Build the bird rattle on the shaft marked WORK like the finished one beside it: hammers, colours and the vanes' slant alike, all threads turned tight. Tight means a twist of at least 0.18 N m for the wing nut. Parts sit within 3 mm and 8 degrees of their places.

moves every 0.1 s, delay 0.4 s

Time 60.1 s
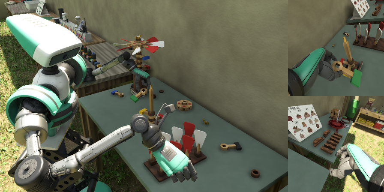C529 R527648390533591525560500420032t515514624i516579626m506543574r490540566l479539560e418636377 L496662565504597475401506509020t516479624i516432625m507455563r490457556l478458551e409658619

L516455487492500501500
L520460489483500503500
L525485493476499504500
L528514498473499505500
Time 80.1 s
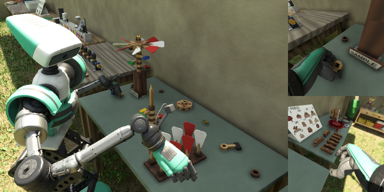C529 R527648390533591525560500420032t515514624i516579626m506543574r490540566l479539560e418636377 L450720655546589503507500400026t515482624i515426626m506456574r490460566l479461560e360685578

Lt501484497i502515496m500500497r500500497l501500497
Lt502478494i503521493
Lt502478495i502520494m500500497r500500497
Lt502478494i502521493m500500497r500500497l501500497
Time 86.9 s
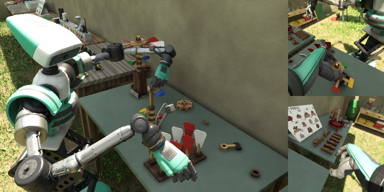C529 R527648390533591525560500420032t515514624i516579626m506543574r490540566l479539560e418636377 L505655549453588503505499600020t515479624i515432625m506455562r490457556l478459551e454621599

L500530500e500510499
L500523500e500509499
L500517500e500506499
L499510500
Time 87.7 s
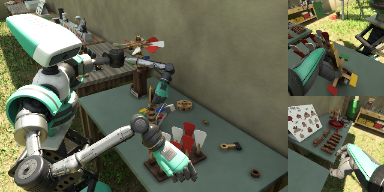C529 R527648390533591525560500420032t515514624i516579626m506543574r490540566l479539560e418636377 L505680549453588503505499600020t515479624i515432625m506455562r490457556l478459551e455629598

L500502501t500494499i501505499
Lt500501500i500499500
L501501500t500502500i500499500
L503499500t500502500i500499500
L512493500t500502500i500498500
L522486500t500505500i500494500m500501502r500501501l500501501
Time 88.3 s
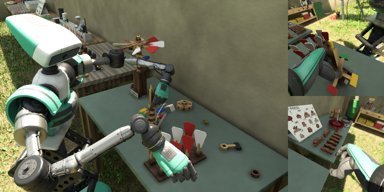C529 R527648390533591525560500420032t515514624i516579626m506543574r490540566l479539560e418636377 L505680549454589503505500600021t515479624i515431625m506455562r490457556l478459551e455630598

L527480498501499500500t500505500i500491500m500501506r500503503l501503503
L529474498502497500500i500494499m500501509r500502506l501502505
L525463497506492501500i500497500m500501507
L518453497510487501500i500499500m500500506r500500503
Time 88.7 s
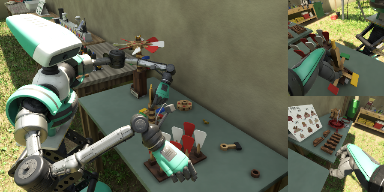C529 R527648390533591525560500420032t515514624i516579626m506543574r490540566l479539560e418636377 L507680549453588503505499600024t515481624i515429625m506455562r490457556l478459551e456630596

L507454502513481500500i500501500r500500502l500499503e495470509
L497464508515477498500r500500502
L491476513515474497500m500500501r500500502l500500503
L488485514513473495500r500500502
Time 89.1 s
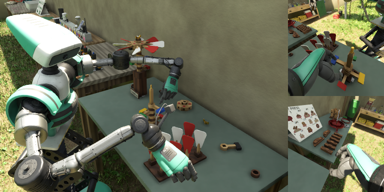C529 R527648390533591525560500420032t515514624i516579626m506543574r490540566l479539560e418636377 L520666547452588504496494600033t515486624i515419625m506457571r490460561l479461556e464623582

L486492514511472493500r500500502
L485495514510472492500r500500502e463490538
L485498514508472491500
L485500514506472490500
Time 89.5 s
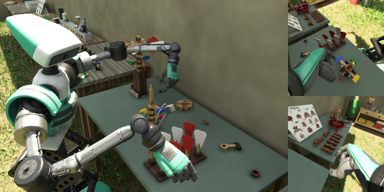C529 R527648390533591525560500420032t515514624i516579626m506543574r490540566l479539560e418636377 L519652550453588506468476592033t515486624i515420625m506456574r490460564l478460558e458614592

L485503514505472490500
L486504514503471490500
L486506513501471489500
L487507512500472489500
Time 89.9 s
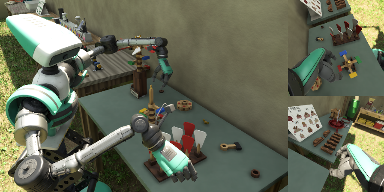C529 R527648390533591525560500420032t515514624i516579626m506543574r490540566l479539560e418636377 L514650556462592501431470566033t515486624i515420625m506457574r490460566l478461559e443610609

L487508512498472490500
L488509513497471490500
L489511513496471491500
L491512512494471491500
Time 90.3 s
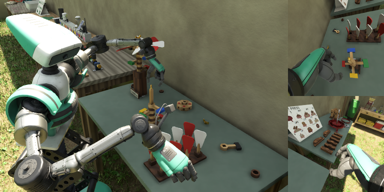C529 R527648390533591525560500420032t515514624i516579626m506543574r490540566l479539560e418636377 L508653563481598491404483524033t515486624i515420625m506457574r490460566l478461559e424615622

L492513512493471492500
L492514513492472492500
L492516513491472493500
L493518513491472494500
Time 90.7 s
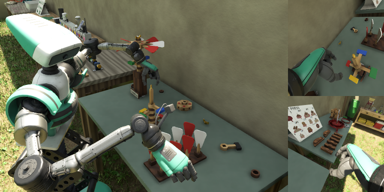C529 R527648390533591525560500420032t515514624i516579626m506543574r490540566l479539560e418636377 L504657568500598481402497483033t515486624i515420625m506457574r490460566l478461559e412621626

L496517512491476495500
L497514509493482497500
L498507505496490499500
hold
